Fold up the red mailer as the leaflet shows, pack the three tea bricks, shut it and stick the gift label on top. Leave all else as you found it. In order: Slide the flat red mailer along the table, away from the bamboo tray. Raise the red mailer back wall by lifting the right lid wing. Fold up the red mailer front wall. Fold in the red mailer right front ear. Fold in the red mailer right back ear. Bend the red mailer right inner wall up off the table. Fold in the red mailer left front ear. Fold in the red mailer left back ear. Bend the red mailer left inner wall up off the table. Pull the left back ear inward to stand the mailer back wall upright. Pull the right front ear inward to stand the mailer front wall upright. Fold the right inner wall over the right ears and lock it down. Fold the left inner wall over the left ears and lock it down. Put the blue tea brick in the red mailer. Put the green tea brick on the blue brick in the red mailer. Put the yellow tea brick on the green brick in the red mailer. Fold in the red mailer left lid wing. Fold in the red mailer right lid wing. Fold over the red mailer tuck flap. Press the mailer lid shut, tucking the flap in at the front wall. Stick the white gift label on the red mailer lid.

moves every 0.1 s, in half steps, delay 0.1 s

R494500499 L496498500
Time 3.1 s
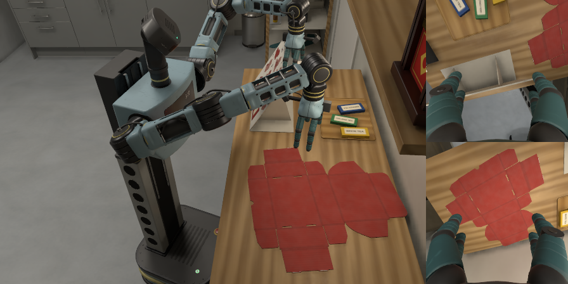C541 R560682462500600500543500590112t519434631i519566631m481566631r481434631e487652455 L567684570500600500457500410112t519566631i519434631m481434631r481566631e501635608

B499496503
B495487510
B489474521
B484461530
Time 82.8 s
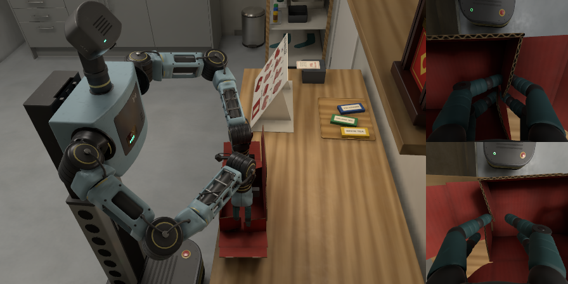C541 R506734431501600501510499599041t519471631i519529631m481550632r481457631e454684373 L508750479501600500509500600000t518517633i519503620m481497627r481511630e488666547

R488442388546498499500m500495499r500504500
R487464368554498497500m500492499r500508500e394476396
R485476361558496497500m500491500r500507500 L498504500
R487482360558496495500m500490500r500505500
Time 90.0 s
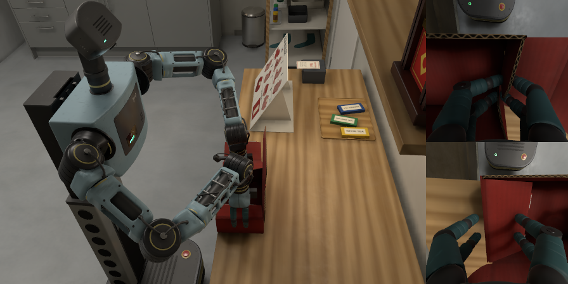C541 R504739431500600499509501600057t519463631i519537631m481538632r481463631e453686374 L508750480506600500509499600000t518517633i519503620m481497628r481511630e488665548

hold
R501524506500502486500t500505500i500495500m500496499r500505499
R502544512497504470500
R502546510495504458500t500505500i500495500m500496499
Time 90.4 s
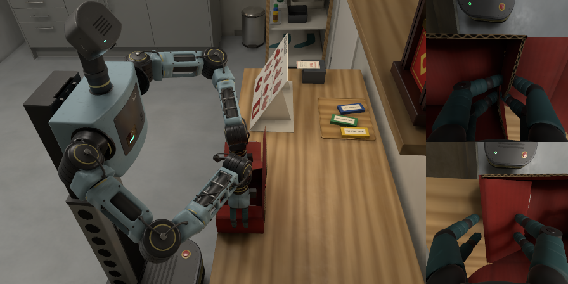C541 R505743431507600499510500599052t519466631i519534631m481536631r481466631e452687374 L508750480506600500509499600000t518517633i519503620m481497628r481511630e488665548

R502530502494504452500t500505500i500500501m500495500r500505500
R503516495494502452500t500500501i500501500m500495500r500505500
R505510493494502452500m500495500r500499500
R505510493494502452500t500499500m500495500r500498500
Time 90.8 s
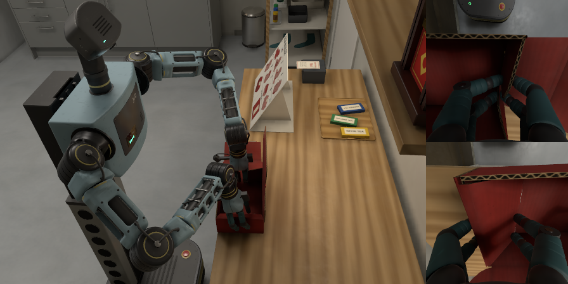C541 R506747431533594495512501599051t519467632i519535631m481531631r481469631e446690370 L508750479506600500509499600000t518517633i519503620m481497627r481511630e488665548

R505508493494504452500m500495500
R505506491494504452500i500499500m500495500
R505504491495504454500i500499500m500495500
R503504491494502461500i500499500m500495500
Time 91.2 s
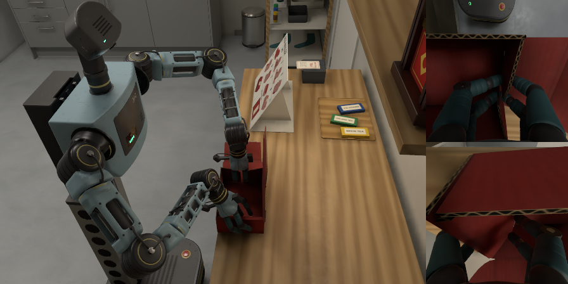C541 R508747430558581491515500599052t519467631i519536631m481526631r481467631e441693367 L508750480506600500509499600000t518517633i519503620m481497628r481511630e488665548

R503504491495502468500i500499500m500495500
R501504492i500499500m500496500
R500504490i500499500m500496500
R498502490m500496500
